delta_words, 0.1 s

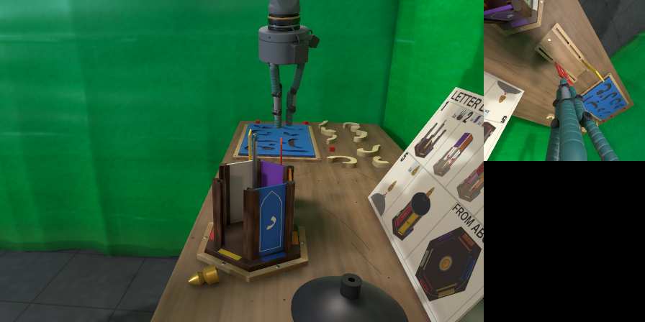R 90 197 819, 3 98 18, -99 1 12, 16. Base. Camera 383, 0 34 94, 100 0 0

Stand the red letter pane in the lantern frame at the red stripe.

R down 10 away 6 open 16 B500500500
